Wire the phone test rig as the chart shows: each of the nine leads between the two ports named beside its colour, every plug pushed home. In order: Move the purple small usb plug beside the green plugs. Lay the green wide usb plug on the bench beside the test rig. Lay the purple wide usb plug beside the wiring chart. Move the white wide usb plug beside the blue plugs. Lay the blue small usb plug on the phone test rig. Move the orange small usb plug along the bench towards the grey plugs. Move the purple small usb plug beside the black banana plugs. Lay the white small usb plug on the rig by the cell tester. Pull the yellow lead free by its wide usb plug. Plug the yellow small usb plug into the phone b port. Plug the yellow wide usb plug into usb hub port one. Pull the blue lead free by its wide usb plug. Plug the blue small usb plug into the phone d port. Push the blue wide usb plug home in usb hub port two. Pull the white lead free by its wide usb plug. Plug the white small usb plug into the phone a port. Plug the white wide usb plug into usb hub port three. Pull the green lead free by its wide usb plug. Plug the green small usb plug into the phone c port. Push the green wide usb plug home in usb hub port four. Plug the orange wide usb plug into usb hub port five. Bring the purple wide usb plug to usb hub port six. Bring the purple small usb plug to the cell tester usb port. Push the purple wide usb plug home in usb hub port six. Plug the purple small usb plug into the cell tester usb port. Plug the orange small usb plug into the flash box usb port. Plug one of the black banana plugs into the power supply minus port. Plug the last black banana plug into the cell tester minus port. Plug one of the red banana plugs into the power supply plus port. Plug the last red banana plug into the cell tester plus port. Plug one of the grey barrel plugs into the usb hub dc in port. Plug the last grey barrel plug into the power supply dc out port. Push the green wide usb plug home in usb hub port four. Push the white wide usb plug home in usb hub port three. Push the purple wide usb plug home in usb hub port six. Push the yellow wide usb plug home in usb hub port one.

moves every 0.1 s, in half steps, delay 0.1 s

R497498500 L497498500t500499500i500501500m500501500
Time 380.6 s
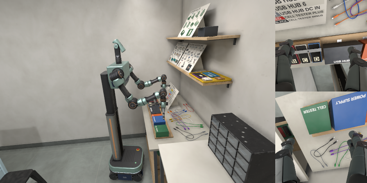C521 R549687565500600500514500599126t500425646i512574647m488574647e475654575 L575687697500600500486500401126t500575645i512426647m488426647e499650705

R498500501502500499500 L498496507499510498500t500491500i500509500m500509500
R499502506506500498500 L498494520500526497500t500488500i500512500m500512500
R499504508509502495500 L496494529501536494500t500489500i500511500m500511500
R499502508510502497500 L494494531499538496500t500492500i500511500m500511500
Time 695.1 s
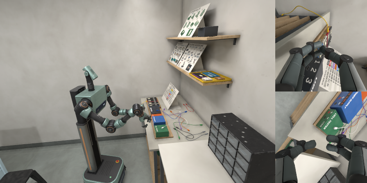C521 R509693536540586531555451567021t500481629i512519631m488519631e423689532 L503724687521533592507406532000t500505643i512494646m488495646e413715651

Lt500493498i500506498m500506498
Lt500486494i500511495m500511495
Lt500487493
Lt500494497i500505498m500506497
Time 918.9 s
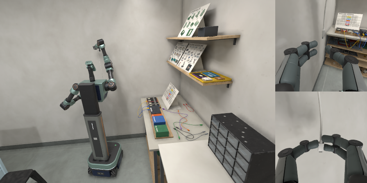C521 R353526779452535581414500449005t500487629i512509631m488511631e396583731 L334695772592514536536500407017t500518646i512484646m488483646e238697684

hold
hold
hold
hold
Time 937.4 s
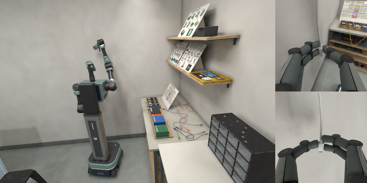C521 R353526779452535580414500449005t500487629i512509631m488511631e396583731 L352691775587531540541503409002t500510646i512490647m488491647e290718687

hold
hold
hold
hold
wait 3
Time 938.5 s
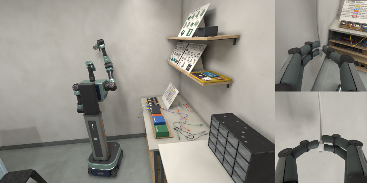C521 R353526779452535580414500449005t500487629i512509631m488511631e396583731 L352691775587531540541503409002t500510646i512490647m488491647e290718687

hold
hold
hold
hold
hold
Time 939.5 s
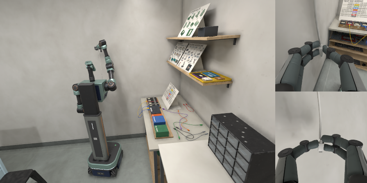C521 R358530782446536576417492444005t500487629i512509631m488511631e401588736 L352691775587530539538508408002t500510646i512490647m488491647e289718688

R587566532484488521500 L504502499519510505500
R582566520484492518500 L500500497519510505500
R579568517484496516500 L500500497519508505500
R579572517483498514500 L502502499521508503500
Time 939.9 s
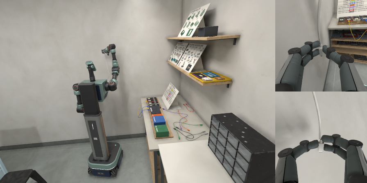C521 R376545790434534566425472440005t500487629i512509631m488511631e416604746 L353692776589528536531522408002t500510646i512490647m488491647e287718689

R579574517482498513500 L503502500521508503500
R578574516483500511500 L503502503519508505500
R577576511482504510500 L501502502519508505500
R576578507481506508500 L501502502521508503500
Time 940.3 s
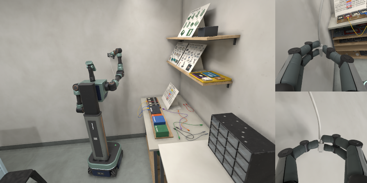C521 R393561794430535562429458443005t500487629i512509631m488511631e430619749 L353692776590525535524537410002t500510646i512490647m488491647e286718689

R573580504479508509500 L500504500521508503500
R572580502479510509500 L503504500521508503500
R569580502478510508500 L504504502521508503500
R569582502477512506500 L503502503520508502500
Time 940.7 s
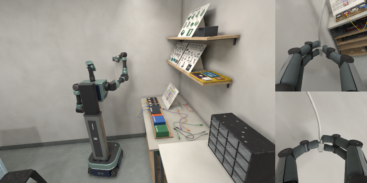C521 R409578796431539561430446454005t500487629i512509631m488511631e444633746 L354693777592523533518551416002t500510646i512490647m488491647e285717689

R568584501475514505500 L503504503520506502500
R567586499475516505500 L503504503521506503500
R566584497475518505500 L503504503521506503500
R566586497475520505500 L503504503523506502500
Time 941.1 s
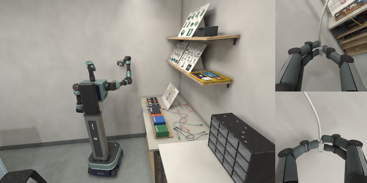C521 R423596796435546560429436472005t500487629i512509631m488511631e455645739 L355694778593520532513563423002t500510646i512490647m488491647e285717689

R564584499473522505500 L503506503521506501500
R562586500473522505500 L504506502521506501500
R561584501473524505500 L505506503521506503500
R562588500471526503500 L504508505521506503500
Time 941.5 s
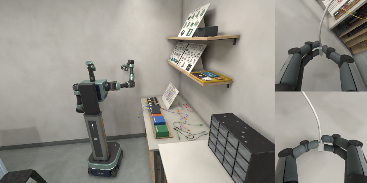C521 R438615796442555560429430495005t500487629i512509631m488511631e464655729 L356696779594516530509574433002t500510646i512490647m488491647e286718690

R562584500473526502500 L504506505521506501500
R560584500474528500500 L504508505521504501500
R558584498474528500500 L505508503521504501500
R558584498474528500500 L505508503520504502500
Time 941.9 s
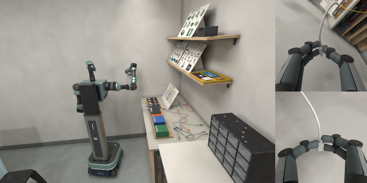C521 R451634797452566558432430523005t500487629i512509631m488511631e470662720 L357697780595513529505584446002t500510646i512490647m488491647e287718690

R557586497476528499500 L507508505521506503500
R559588495475530498500 L507510505523506502500
R557588494476530496500 L507510505521504501500
R558588491475530495500 L507510505521504501500
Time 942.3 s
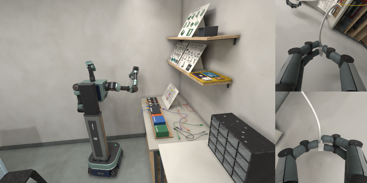C521 R464653797464576554440437549005t500487629i512508630m488511631e473667713 L359700781596510527502591459002t500510646i512490647m488491647e289718691

R554588486476528494500 L507510505521504501500
R553588485476528494500 L507512505521504501500
R553590482476528494500 L509512505521504501500
R550590479476528494500 L509512505523504502500
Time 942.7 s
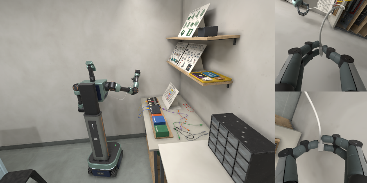C521 R477672794477586546451449570005t500487629i512508630m488511631e473672708 L361702783597507525500596474002t500510646i512490647m488491647e291718692

R549592475477526491500 L509512505523504502500
R545588473478524489500 L511512504521506501500
R544590466478526489500 L511514504521506501500
R542588463475524489500 L511514507521504501500
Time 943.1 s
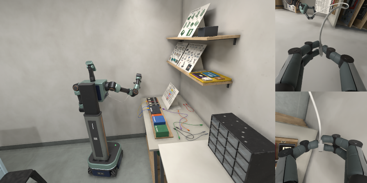C521 R488692790490593534463465586005t500487629i512508630m488511631e472677704 L363705784597504523499599490002t500510646i512490647m488491647e294718693

R541588458475524489500 L511514507521504501500
R537588456476522486500 L512516505521504501500
R534590451476520486500 L511516504521504501500
R530584452477518485500 L511516504521506501500
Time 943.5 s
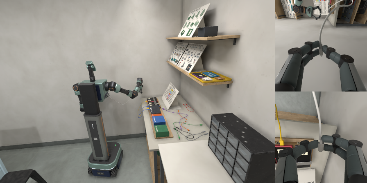C521 R498712781502598518477483596005t500487629i512508630m488511631e471682700 L366709786598501520498600505002t500510646i512490647m488491647e297718696

R525574461483514488500 L512516505521506501500
R521568475489508493500 L512516505523506502500
R517558489495504497500 L512516505520506502500
R515552496 L512516505520506502500
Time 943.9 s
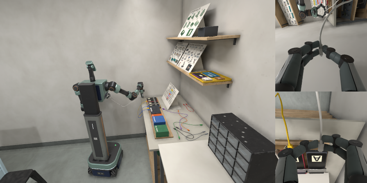C521 R504729773510599505486497599005t500487629i512508630m488511631e468687698 L369712787599499516498598521002t500510646i512490647m488491647e299717699

R507530499 L505510503
L500502500506500501500
hold
hold
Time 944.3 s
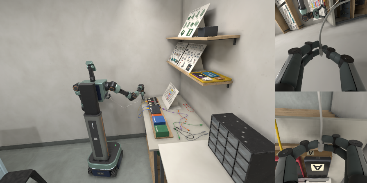C521 R506737773511599503487498599005t500487629i512508630m488511631e466688699 L371715788599498513498595530002t500510646i512490647m488491647e300717701

hold
hold
L497498500
R499494498 L494498499
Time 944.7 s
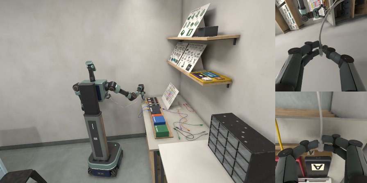C521 R506736772511599503487498599005t500487629i512508630m488511631e466688699 L371715788599498513498595530002t500510646i512490647m488491647e300717701

hold
hold
hold
hold
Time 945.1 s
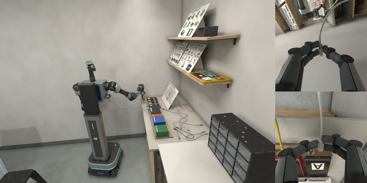C521 R506736773511599503487498599005t500487629i512508630m488511631e466688699 L371715788599498513498595530002t500510646i512490647m488491647e300717701

hold
R507498496501498494500 L499498498
R516500494499498490500
R521502491498498486500
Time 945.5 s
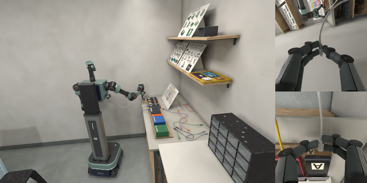C521 R507736772512599503486498599005t500487629i512508630m488511631e466688699 L371715788599498513498595530002t500510646i512490647m488491647e300717701

R519502492497498487500
R512500495
R502496499500500497500
R499496498
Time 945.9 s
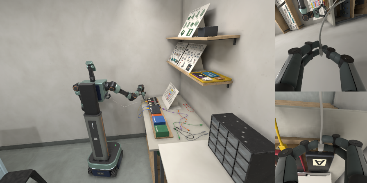C521 R511737771520598502485501599005t500487629i512508630m488511631e466689698 L371715788599498513498595530002t500510646i512490647m488491647e300717701

hold
hold
hold
R500498497
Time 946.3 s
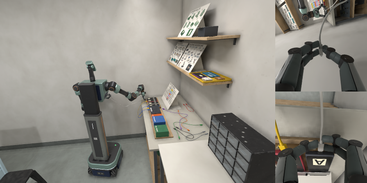C521 R511737771520598502485501599005t500487629i512508630m488511631e466689698 L371715788599498513498595530002t500510646i512490647m488491647e300717701

R505498496
R506498498
R506496498
R504498499
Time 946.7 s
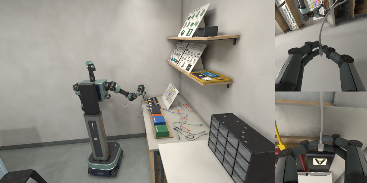C521 R512737771520598502485501599005t500487629i512508630m488511631e466688698 L371715788599498513498595530002t500510646i512490647m488491647e300717701

hold
R503496497
R506494498
R509496498506500501500
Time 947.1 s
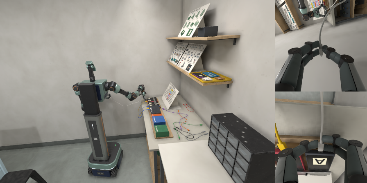C521 R513737771520598502485501599005t500487629i512508630m488510631e466688698 L371715788599498513498595530002t500510646i512490647m488491647e300717701

R512496498507502499500
R514496498497502500500
R517496499486500499500
hold
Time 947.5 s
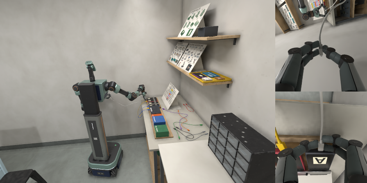C521 R514737771520598503486499599005t500487629i512508630m488511631e467688698 L370715788599498513498595530002t500510646i512490647m488491647e300717701

R514496498496500498500
hold
R509496498499500498500
hold
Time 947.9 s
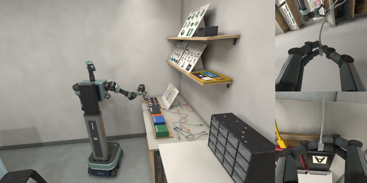C521 R515737771520598499485505599005t500487629i512508630m488510631e466687702 L370715788599498513498595530002t500510646i512490647m488491647e300717701

hold
hold
R500498497506500501500
R495498497510500499500
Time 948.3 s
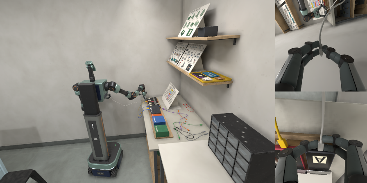C521 R515737771521598498485505599005t500487629i512508630m488510631e466687702 L370715788599498513498595530002t500510646i512490647m488491647e300717701

R493498498
R495498497
hold
hold
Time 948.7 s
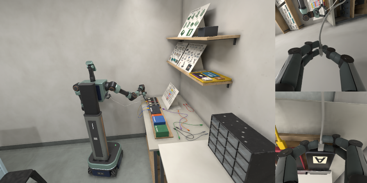C521 R514737771521598502485501599005t500487629i512508630m488511631e467688699 L371715788599498513498595530002t500510646i512490647m488491647e300717701

hold
hold
Rt500510494i500493496m500490495 L497506497497500500500
R497496497t500503497i500500498m500497497 L499516496
R497494497t500496500i500507500m500505499 L498520494494500499500
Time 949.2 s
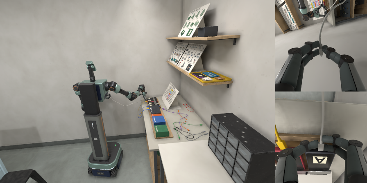C521 R514737771521598502485501599005t500487629i512508630m488511631e467688699 L371715788599498513498596529002t500510646i512490647m488491647e300717701

R496490498t500493501i500510500m500507499 L499520493
R493480498t500493502i500510501m500507500 L501520494496500501500
R493470498t500496501i500505501 L501520494496500501500
R490460498 L499520496496500501500
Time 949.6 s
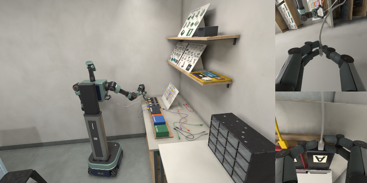C521 R514735771521598502485501599018t500481630i512517630m488517630e467687699 L371720787599499513498596526002t500510646i512490647m488491647e300717700

R487452497m500501500 L498520494496500498500
R485440497 L498518494496500498500
R481432495502498499500 L498520494496500501500
R464430491503490495500m500499500 L499520496496502501500
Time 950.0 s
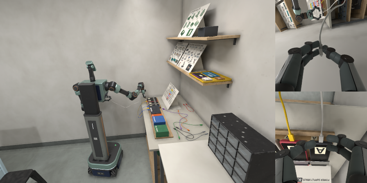C521 R512726771521598502485501599022t500480630i512519631m488519630e469686698 L371725786599499514498597523002t500510646i512490647m488491647e300717700

R446438482504478492500 L499520496496502501500
R433440475505472491500 L499518496496500501500
R424438472505470488500 L496518495497500503500
R418438470507468486500 L498520494494500502500
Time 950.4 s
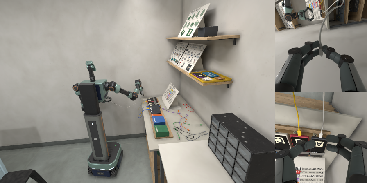C521 R502712768526596508472499596022t500480630i512519631m488518630e473684690 L372729785599500513497598520002t500510646i512490647m488491647e300717700

R416442471508468485500 L497520497494502502500
R419452474507468486500 L499518496494502502500
R427460478505470488500 L499518496
R454476486502482493500 L499510498497500503500
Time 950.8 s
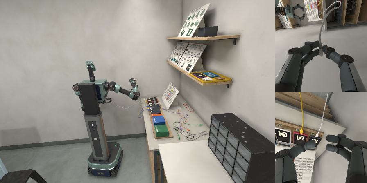C521 R485701763533592520451498587022t500480630i512519631m488518630e479678679 L372734785599502512496599516002t500510646i512490647m488491647e299717701

R481490493 L499502498
R496498498500498500500
L499500498
hold
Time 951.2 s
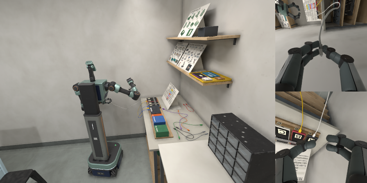C521 R480698761535591524444499583022t500480630i512519631m488518630e480676677 L372735784599504512495599515002t500510646i512490647m488491647e300717701

hold
hold
B498497495
B493489481
B487478463
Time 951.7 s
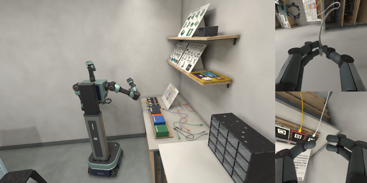C521 R480698761535591524444500583022t500480630i512519631m488518630e480676676 L372735784599504511495599515002t500510646i512490647m488491647e300717701

B482471451
B481470450
B484476459
B491486476
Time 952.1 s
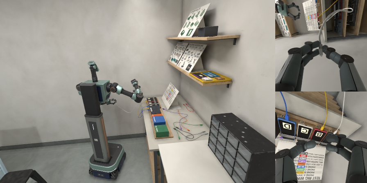C521 R501698735537591520455499589022t500480630i512519631m488518630e490676651 L397735771600504499496599515002t500510646i512490647m488491647e314717698

hold
hold
hold
hold
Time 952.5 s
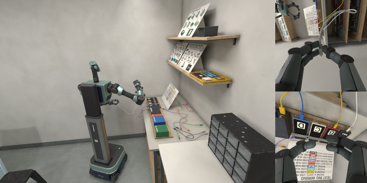C521 R506698726538591518459499591021t500480630i512519631m488518630e492677643 L403735767600504495497599515002t500510646i512490647m488491647e318717697

hold
hold
hold
hold
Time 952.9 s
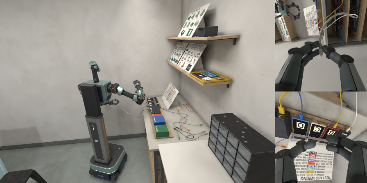C521 R507698725538591518459499591021t500480630i512519631m488518630e492676642 L404735766600504495497599516002t500510646i512490647m488491647e318717697

hold
hold
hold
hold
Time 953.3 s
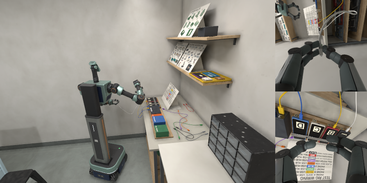C521 R506698726538591518459499591021t500480630i512519631m488518630e492676643 L404735767600504495497599515002t500510646i512490647m488491647e318717697

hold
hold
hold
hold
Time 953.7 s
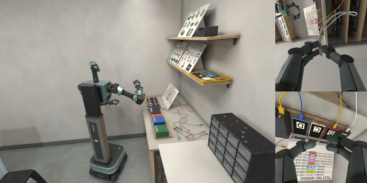C521 R506698726538591518459499591021t500480630i512519631m488518630e492676643 L404735767600504495497599515002t500510646i512490647m488491647e318717697

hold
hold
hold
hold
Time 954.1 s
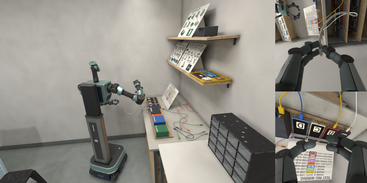C521 R506698726538591518459499591021t500480630i512519631m488518630e492676643 L404735767600504495497599515002t500510646i512490647m488491647e318717697

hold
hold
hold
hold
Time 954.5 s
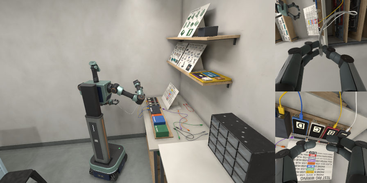C521 R506698726538591518459499591021t500480630i512519631m488518630e492676643 L404735767600504495497599515002t500510646i512490647m488491647e318717697

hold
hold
R479502494500494500500 L488472517509500511500
R460506489499488498500 L478446536515500521500
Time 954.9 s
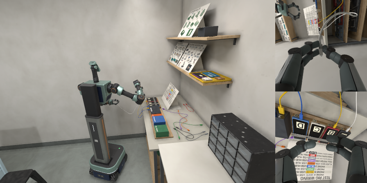C521 R506698726538591518459499591021t500480630i512519631m488518630e492676643 L404735767600504495497599515002t500510646i512490647m488491647e318717697

R450506487497486500500 L473432543519498526500
R449506488497486500500 L475438536517496527500
R452506486498486501500 L480444529516494528500
R452508486498486501500 L485446528516492528500
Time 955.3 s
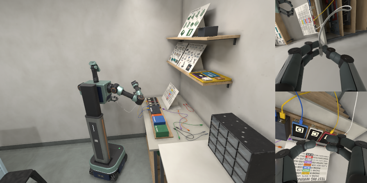C521 R498700724537591520451501587021t500480630i512519631m488518630e491677640 L399724775598522497480594527002t500510646i512490647m488491647e316717701

R452506483498486501500 L485444526515492527500
R452506483498486501500 L485444526515492527500
R453504482497486503500 L482440525517492527500
R456504482497486503500 L484440524518494524500
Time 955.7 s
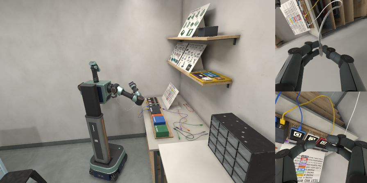C521 R488702721534591523442501581021t500480630i512519631m488518630e491676637 L396714781591541506460585535002t500510646i512490647m488491647e319716706

R471502487 L489460515512496514500
hold
hold
hold
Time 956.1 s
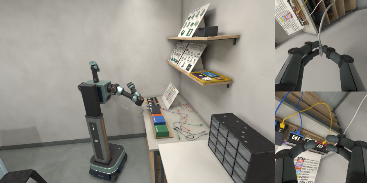C521 R482703719532592524437502578021t500480630i512519631m488518630e490677636 L394706784585550513449576540002t500510646i512490647m488491647e322714710

hold
hold
hold
R499498496
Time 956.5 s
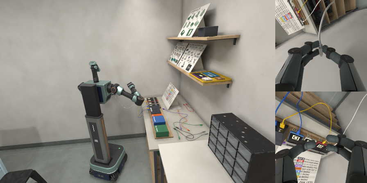C521 R482702719531592524437502578021t500480630i512519631m488518630e490677636 L394706784586550513449576540002t500510646i512490647m488491647e322714710

hold
hold
L497498497
B500499499
